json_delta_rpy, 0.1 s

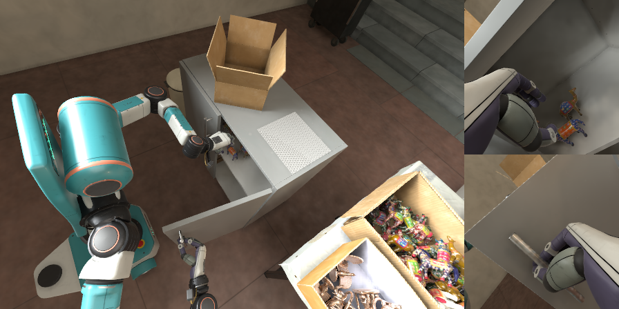R 273 -259 235, -37 92 -15, 93 38 0, 0, tips 16 45 120, 21 53 120, 6 48 122, -12 52 119, -27 63 107. L 632 10 207, 35 5 -94, -93 -5 -35, 42, tips 16 -21 121, 21 -78 123, 4 -78 122, -12 -80 120, -28 -81 106. Camera 303 -391 1059, 34 36 -87, 84 -53 11

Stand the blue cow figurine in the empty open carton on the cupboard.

{"left": {"position": {"x": 13.0, "y": 3.8, "z": -20.0}, "rotation": {"roll": 1.5, "pitch": 0.8, "yaw": 1.2}, "grip": 0.46, "little": {"little_x": 0.0, "little_y": 0.8, "little_z": 1.0}}}
